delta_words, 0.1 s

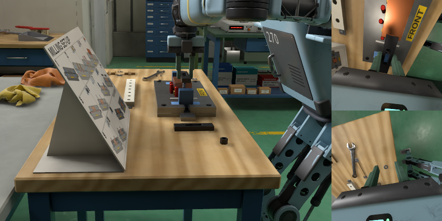R 148 210 1745, 0 100 0, 100 0 6, 44. L 65 261 1228, 0 100 0, 100 0 6, 27. Base. Camera 375, 1 30 95, 100 -2 0

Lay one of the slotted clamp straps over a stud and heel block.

R right 0 L down 4 tipaway 0 close 26 B500500500
